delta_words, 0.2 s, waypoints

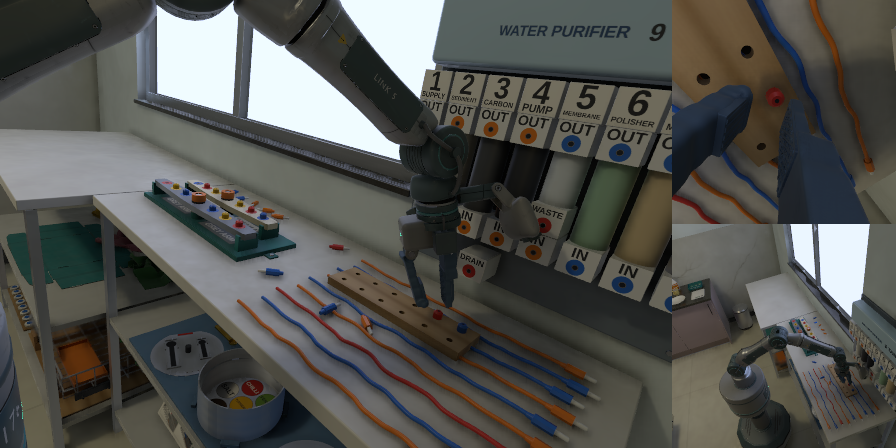R 227 299 566, 29 96 0, 96 -29 2, 27. Base. Camera 1197, 5 33 94, 99 -15 0

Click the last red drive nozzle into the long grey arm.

R right 1 down 1
